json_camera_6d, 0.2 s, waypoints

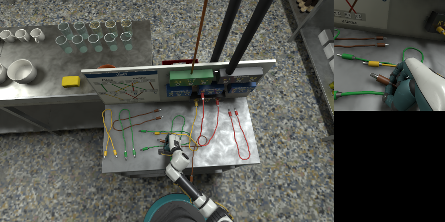R -10 182 1181, -45 21 87, 23 -91 34, 0, tips 19 37 104, 19 55 106, 6 43 65, -10 41 58, -22 41 52. Base. Camera 2003, -1 -36 -93
{"arm": {"position": [-0.010, 0.182, 1.181], "rotation": [-0.864, -0.354, -0.359, 0.232, -0.911, 0.342], "gripper": 0.000, "thumb": [0.019, 0.037, 0.104], "index": [0.019, 0.055, 0.106], "middle": [0.006, 0.043, 0.065], "ring": [-0.010, 0.041, 0.058], "little": [-0.022, 0.041, 0.052]}, "base": [0.000, 0.000, 0.000]}

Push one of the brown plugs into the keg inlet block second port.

{"arm": {"position": [-0.009, 0.184, 1.185], "rotation": [-0.864, -0.356, -0.356, 0.234, -0.910, 0.343], "gripper": 0.011, "thumb": [0.017, 0.028, 0.105], "index": [0.017, 0.068, 0.107], "middle": [0.006, 0.043, 0.074], "ring": [-0.010, 0.040, 0.062], "little": [-0.021, 0.039, 0.059]}, "base": [0.000, 0.000, 0.000]}
